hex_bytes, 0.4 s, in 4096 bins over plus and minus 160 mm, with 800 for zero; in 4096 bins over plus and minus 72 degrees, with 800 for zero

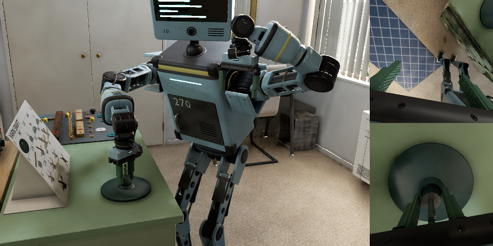R -203 596 1169, -1 100 -1, -58 -1 -81, 40. L 177 274 1171, -1 100 0, -78 -1 62, 110. Base. Camera 643, 0 31 95, 100 -1 0

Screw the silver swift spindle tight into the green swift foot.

7FF8007FF80080B2B6A1F800800800800800800000800800800
